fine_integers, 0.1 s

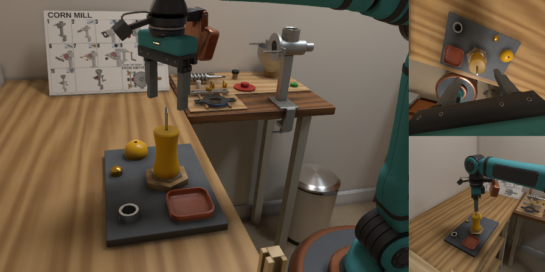R 677 28 211, 0 0 -100, 65 -76 0, 74. Camera 697 670 454, -13 -88 -45, -99 13 4
67696,2846,21131,29428,10900,-4,7437

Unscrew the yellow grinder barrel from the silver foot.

67698,2838,21133,29427,10918,1,7437
